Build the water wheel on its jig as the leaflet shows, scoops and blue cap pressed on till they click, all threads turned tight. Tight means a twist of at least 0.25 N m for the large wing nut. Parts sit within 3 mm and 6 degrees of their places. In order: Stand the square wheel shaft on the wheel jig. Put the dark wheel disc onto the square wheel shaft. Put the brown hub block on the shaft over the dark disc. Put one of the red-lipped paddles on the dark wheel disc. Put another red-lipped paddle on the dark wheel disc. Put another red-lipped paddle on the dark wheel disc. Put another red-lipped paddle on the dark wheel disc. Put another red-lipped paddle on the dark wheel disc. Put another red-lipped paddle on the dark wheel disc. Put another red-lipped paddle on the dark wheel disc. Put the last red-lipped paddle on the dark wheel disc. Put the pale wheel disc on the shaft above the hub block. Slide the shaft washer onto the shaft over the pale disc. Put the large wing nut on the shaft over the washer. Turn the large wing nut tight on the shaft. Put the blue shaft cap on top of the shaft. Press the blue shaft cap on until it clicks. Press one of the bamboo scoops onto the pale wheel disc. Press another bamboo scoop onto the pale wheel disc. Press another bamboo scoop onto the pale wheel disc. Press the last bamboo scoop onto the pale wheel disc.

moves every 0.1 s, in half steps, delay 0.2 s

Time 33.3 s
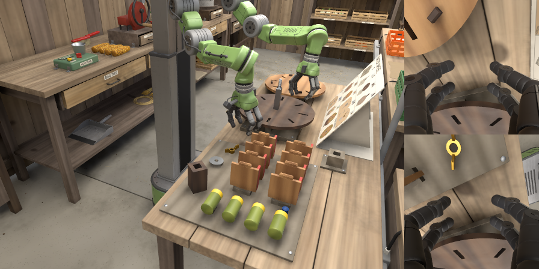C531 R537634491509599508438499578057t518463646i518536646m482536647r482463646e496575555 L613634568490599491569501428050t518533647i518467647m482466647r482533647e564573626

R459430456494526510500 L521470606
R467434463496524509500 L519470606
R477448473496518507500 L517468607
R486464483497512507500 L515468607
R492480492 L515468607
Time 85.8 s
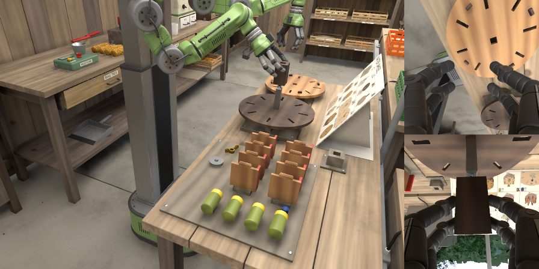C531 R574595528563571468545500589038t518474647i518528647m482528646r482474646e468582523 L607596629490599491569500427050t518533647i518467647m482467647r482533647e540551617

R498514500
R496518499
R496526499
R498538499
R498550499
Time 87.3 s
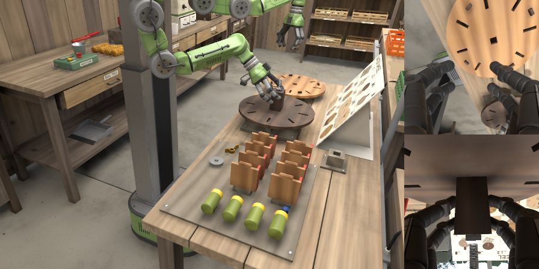C531 R574621528563571468545500589038t518474647i518528646m482528646r482474646e462585521 L607597629490599491569500427050t518533647i518467647m482467647r482533647e540551617

Rt500516495i500476493m500477493r500522493
Rt500506498i500491498m500492498r500508498
Rt500499500i500501500m500501500r500499500
Rt500499500i500501500m500501500r500499500
Rt500498500i500501500m500501500r500499500
R498500500t500498500i500501500m500501500r500498500
Rt500494500i500505500m500505500r500494500
Rt500493500i500506500m500507500r500493500
R498498499i500504500m500504500
Rm500501500
R496496499
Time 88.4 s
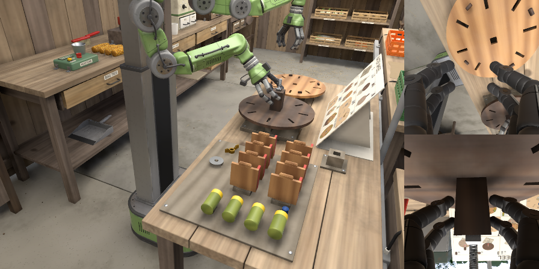C531 R574621528563571468545500589052t518467647i518534647m482535647r482468647e463585521 L607596629490599491569500427050t518533647i518467647m482467647r482533647e540551617

R489486505
R478474509
R463460517
R452448522500500502500t500503500i500497500m500497500r500503500
R457444516503500505500t500509500i500491500m500492500r500508500
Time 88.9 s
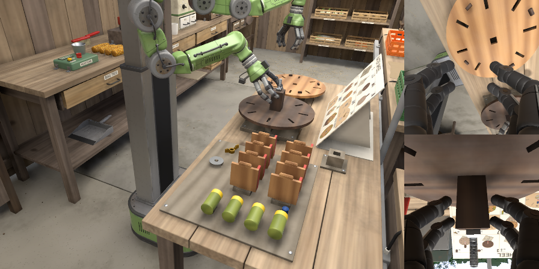C531 R572618529563571468545500589055t518464647i518536647m482536647r482465646e461585520 L607597629490599491569500427050t518533647i518467647m482467647r482533647e540551617

R468446505507500511500t500512500i500488500m500488500r500512500
R483452490507500513500t500511500i500488500m500488500r500511500
R498456474507500513500t500509498i500487497m500487497r500513497
R513462452508500515500t500502500i500498500m500499500r500501500
R527466430508500519500t500504499i500495499m500495499r500505499
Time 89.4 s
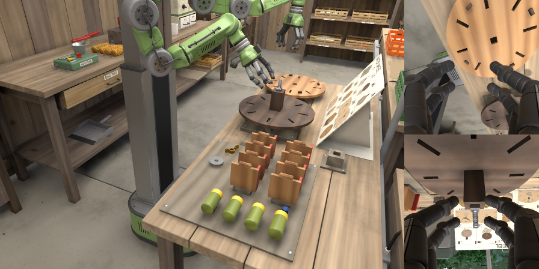C531 R563605532559575471544499590033t518476647i518525647m482525647r482475647e460583519 L607596629490599491569500427050t518533647i518467647m482467647r482533647e540551617

R531478415509500520500t500512496i500484494m500484494r500516494
R531488404509502522500t500499501i500501501m500501501r500499501
R526500399509502522500m500506502
R517508397509500522500
R505518398509500522500
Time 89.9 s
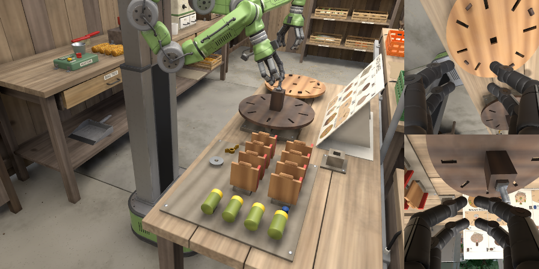C531 R569598513544587478545500590009t518486644i518511643m482512643r482489643e473580522 L607596629490599491569500427050t518533647i518467647m482467647r482533647e540551617

R493524399511500522500i500502500
R479530402511500522500
R468536409509500522500
R456542416509502522500
R445542425509502522500
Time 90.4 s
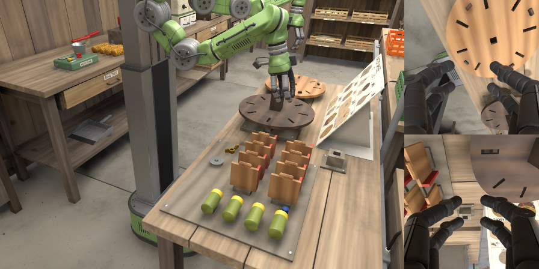C531 R570604486525596488544499590026t518479647i518521647m482521646r482479647e487575514 L607596629490599491569500427050t518533647i518467647m482467647r482533647e540551617

R440540438509500522500
R441536450508500519500
R451528466506500515500
R464518480503500512500
R481508490
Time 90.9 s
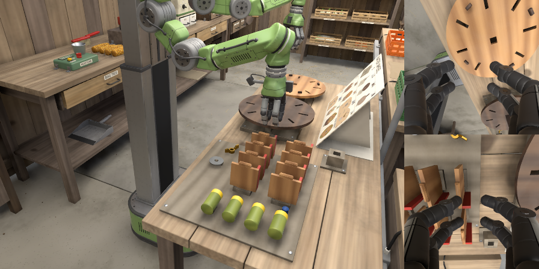C531 R556616467505600498545500589026t518479647i518521647m482521646r482479647e488573507 L607596629490599491569500427050t518533647i518467647m482467647r482533647e539551617

hold
R498500500500500500500
hold
R498502500t500504500i500497500m500498501r500503500
R496514501i500495500m500496501r500504500
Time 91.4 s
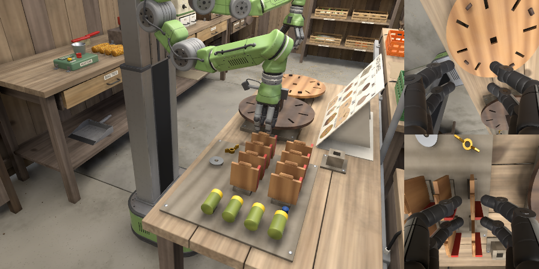C531 R551618465500600499544501590026t518479647i518521647m482521646r482479647e488573506 L607596629490599491569500427050t518533647i518467647m482467647r482533647e540551617

R497530503t500503499i500496499m500497499r500504499
R498540500t500510496i500487495m500487495r500514495
R498544500t500501500i500499500m500499500r500501500
R498542500
R498536500m500504502
